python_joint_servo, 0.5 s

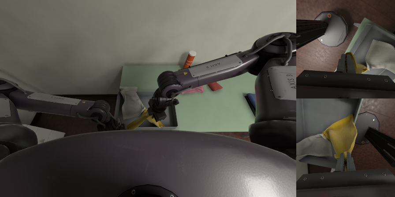R joints 93 26 -112 126 -63 -9 75, 299 -29 296, -3 15 -99, -93 -36 -2, 5. L joints 76 53 -123 136 -55 -36 93, 217 151 217, 1 -11 -99, 93 36 -3, 3. Torso joints 941. Base. Head 0 62. Camera 120 1 853, 47 0 -88, 0 -100 0
right.servo_j([1.621, 0.453, -1.952, 2.196, -1.092, -0.159, 1.312])
right.gripper.move(0.005)
left.servo_j([1.319, 0.919, -2.144, 2.373, -0.954, -0.626, 1.630])
left.gripper.move(0.003)
torso.move(0.941)
base.move(0.000, 0.000, 0.000)
head.move(0.001, 1.082)

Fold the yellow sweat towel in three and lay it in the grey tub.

right.servo_j([1.609, 0.388, -1.928, 2.133, -1.091, -0.099, 1.254])
right.gripper.move(0.001)
left.servo_j([1.295, 1.023, -2.172, 2.370, -0.879, -0.612, 1.555])
left.gripper.move(0.000)
